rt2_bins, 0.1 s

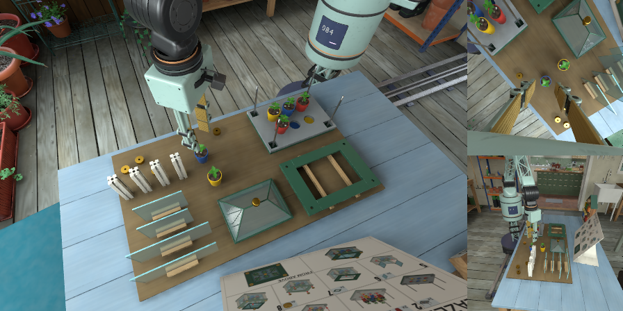R 971 26 154, -2 0 -100, 94 33 -2, 56. Base. Camera 1188 348 680, -38 -34 -86, -66 75 -1

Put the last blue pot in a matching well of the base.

0 128 128 122 128 128 128 174 128 128 128
